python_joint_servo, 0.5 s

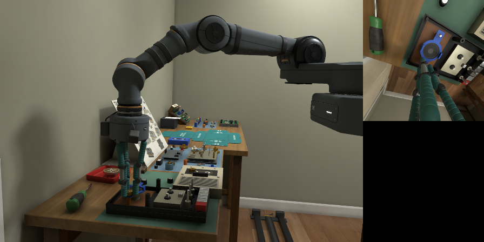R joints 35 -59 75 52 -17 61 30, 641 111 62, 0 0 -100, -39 -92 0, 20. Torso joints 855. Base. Camera 399 845 350, 14 -98 -13, -99 -15 3
arm.servo_j([0.605, -1.022, 1.313, 0.912, -0.288, 1.067, 0.526])
arm.gripper.move(0.020)
torso.move(0.855)
base.move(0.000, 0.000, 0.000)

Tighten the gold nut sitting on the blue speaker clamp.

arm.servo_j([0.648, -1.073, 1.341, 0.850, -0.303, 1.103, 1.670])
arm.gripper.move(0.010)
